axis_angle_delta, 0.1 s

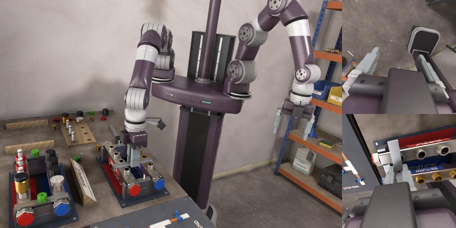R 547 -70 118, 0 -1 -100, -64 -77 1, 19. L 242 417 226, 0 0 -100, 0 -100 0, 94. Base. Camera 1235 276 600, -88 -30 -36, -35 93 10

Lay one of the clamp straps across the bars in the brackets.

right position: 0.4 4.0 -0.5; rotation: 0.90 -0.42 0.12 0.5; gripper: 0.0
left position: 0.0 0.0 0.0
base: 0.0 0.0 0.0
